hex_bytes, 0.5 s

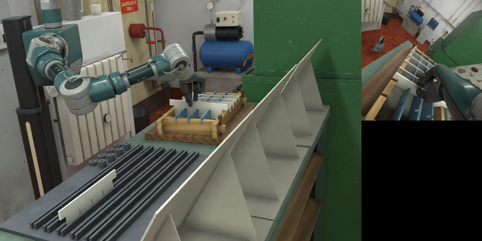R 4 446 1441, 4 99 9, 41 -10 90, 0, tips 15 39 124, 24 53 125, 6 54 125, -10 43 56, -22 42 51. Base. Camera 551, -2 34 94, 100 7 0

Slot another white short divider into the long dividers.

8057E984D8117AC7F8FFE800800800800800800800800800800800800800800800800800800
